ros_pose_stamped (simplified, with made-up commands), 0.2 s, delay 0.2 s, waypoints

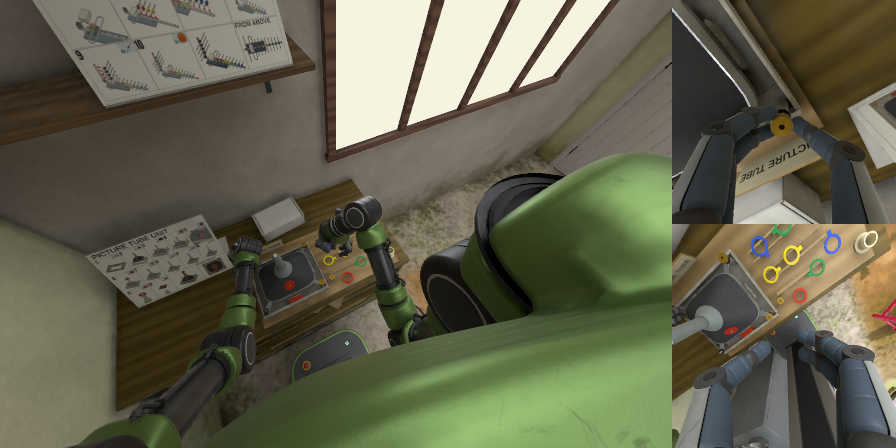R 380 -162 1144, 0 0 -100, -50 -87 0, 29, tips 0 -24 145, 12 22 146, -12 23 146. L 576 154 885, 0 0 -100, 63 78 0, 14, tips 0 16 146, 12 -15 146, -12 -15 145. Base. Camera 95 -31 1820, 47 -23 -85, -43 -90 0
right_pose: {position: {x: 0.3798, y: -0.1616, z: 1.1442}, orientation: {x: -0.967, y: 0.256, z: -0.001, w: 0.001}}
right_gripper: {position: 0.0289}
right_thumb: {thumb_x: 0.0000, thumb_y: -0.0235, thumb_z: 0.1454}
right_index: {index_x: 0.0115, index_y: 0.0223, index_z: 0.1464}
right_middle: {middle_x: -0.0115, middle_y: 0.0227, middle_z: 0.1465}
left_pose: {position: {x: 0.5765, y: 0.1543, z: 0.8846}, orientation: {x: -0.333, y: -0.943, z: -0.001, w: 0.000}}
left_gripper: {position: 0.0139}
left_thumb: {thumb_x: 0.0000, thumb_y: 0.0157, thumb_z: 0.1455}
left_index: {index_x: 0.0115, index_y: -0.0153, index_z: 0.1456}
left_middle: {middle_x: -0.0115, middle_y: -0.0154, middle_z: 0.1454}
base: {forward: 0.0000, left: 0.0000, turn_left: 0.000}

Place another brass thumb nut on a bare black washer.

right_pose: {position: {x: 0.3806, y: -0.1620, z: 1.1442}, orientation: {x: -0.967, y: 0.256, z: -0.001, w: 0.001}}
right_gripper: {position: 0.0292}
right_thumb: {thumb_x: 0.0000, thumb_y: -0.0241, thumb_z: 0.1452}
right_index: {index_x: 0.0115, index_y: 0.0228, index_z: 0.1465}
right_middle: {middle_x: -0.0115, middle_y: 0.0227, middle_z: 0.1463}
left_pose: {position: {x: 0.5747, y: 0.1552, z: 0.8846}, orientation: {x: -0.333, y: -0.943, z: -0.001, w: 0.002}}
left_gripper: {position: 0.0208}
left_thumb: {thumb_x: 0.0000, thumb_y: 0.0196, thumb_z: 0.1458}
left_index: {index_x: 0.0115, index_y: -0.0200, index_z: 0.1459}
left_middle: {middle_x: -0.0115, middle_y: -0.0196, middle_z: 0.1458}
base: {forward: -0.0003, left: -0.0004, turn_left: 0.000}
